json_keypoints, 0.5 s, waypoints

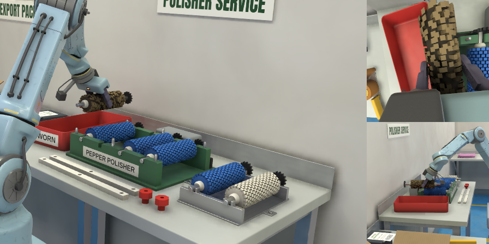R 570 324 128, 54 6 -84, 10 -99 0, 55. Camera -361 -811 404, 75 62 -22, 65 -76 7
{"arm": {"points": [505.4, 316.7, 228.2, 566.5, 360.8, 127.6, 574.3, 286.7, 127.4]}}

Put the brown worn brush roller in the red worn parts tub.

{"arm": {"points": [526.8, 388.1, 198.7, 587.1, 430.7, 98.7, 596.5, 366.0, 98.1]}}
